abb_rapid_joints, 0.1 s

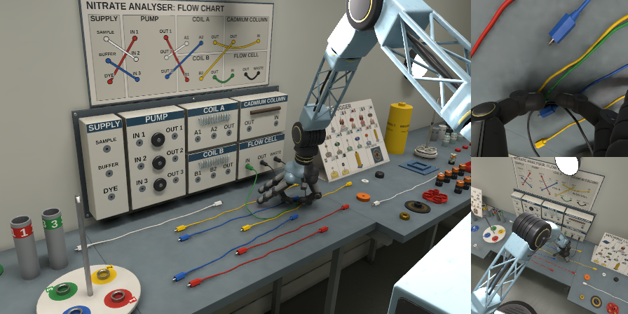R joints 20 53 -3 98 2 18 -65, 733 -295 11, 15 -10 -98, 76 65 5, 14, tips 0 -18 153, 30 125 157, 0 19 161, -30 125 157. Torso joints 522. Base. Camera 13 701 652, 67 -65 -37, -68 -73 3
MoveAbsJ [20.4,53.4,-3.5,97.9,2.2,18.4,-64.6], vmax, fine, tool0;
g_MoveTo 13.5;
Set_thumb [0.0,-18.1,153.0];
Set_index [30.3,124.9,156.9];
Set_middle [0.0,18.7,160.6];
Set_ring [-30.3,124.9,156.8];
Set_torso [522.1];
Set_base [0.0,0.0,0.0];

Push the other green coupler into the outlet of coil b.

MoveAbsJ [20.6,54.0,-3.1,97.5,2.3,18.3,-64.8], vmax, fine, tool0;
g_MoveTo 17.8;
Set_thumb [0.0,-22.6,160.6];
Set_index [30.3,124.3,156.6];
Set_middle [0.0,18.8,160.5];
Set_ring [-30.3,124.3,156.8];
Set_torso [521.2];
